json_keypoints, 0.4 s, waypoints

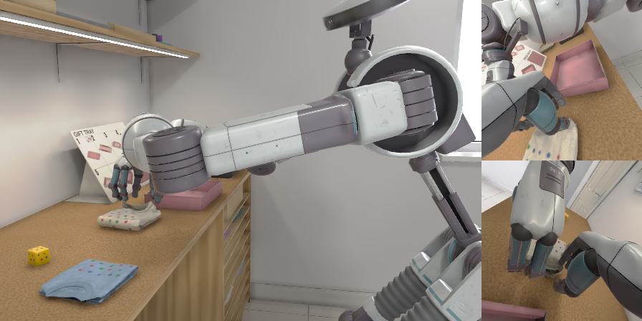R 860 -169 69, 1 5 -100, 27 96 5, 38, tips 21 29 153, 30 87 154, 6 88 154. L 754 -152 73, 0 -3 -100, -32 95 -3, 29, tips 21 -33 153, 30 -83 154, 5 -83 155. Base. Camera 281 1144 428, 15 -97 -17, -99 -15 0
{"right": {"points": [859.6, -175.7, 188.5, 852.5, -197.2, 67.1, 868.4, -141.3, 70.3], "thumb": [20.8, 29.0, 153.4], "index": [29.7, 87.4, 154.3], "middle": [5.8, 87.8, 154.4]}, "left": {"points": [753.7, -148.1, 192.9, 746.2, -128.7, 72.2, 762.0, -175.4, 73.8], "thumb": [21.3, -33.3, 153.3], "index": [30.0, -83.0, 154.4], "middle": [5.4, -83.0, 154.6]}, "base": [0.0, 0.0, 0.000]}

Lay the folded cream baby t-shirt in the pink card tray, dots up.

{"right": {"points": [866.6, -148.1, 208.0, 851.8, -197.3, 92.4, 873.8, -120.5, 84.8], "thumb": [21.8, 18.0, 153.4], "index": [29.7, 97.4, 154.3], "middle": [5.8, 97.8, 154.4]}, "left": {"points": [759.7, -129.3, 209.3, 758.9, -101.8, 85.8, 760.4, -181.3, 94.0], "thumb": [21.3, -17.5, 153.3], "index": [30.0, -98.2, 154.4], "middle": [5.3, -98.3, 154.6]}, "base": [0.0, 0.1, 0.000]}
